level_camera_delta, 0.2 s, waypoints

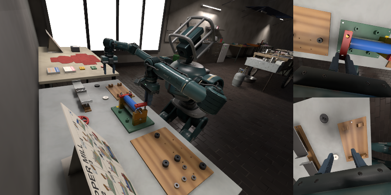R -243 363 1010, 0 100 1, 83 0 55, 55. L 47 376 640, 1 100 0, -50 1 87, 19. Base. Camera 522, 5 48 88, 99 -11 0

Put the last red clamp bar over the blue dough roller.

R501500499500499501500 L492499509500493501481 B500500500
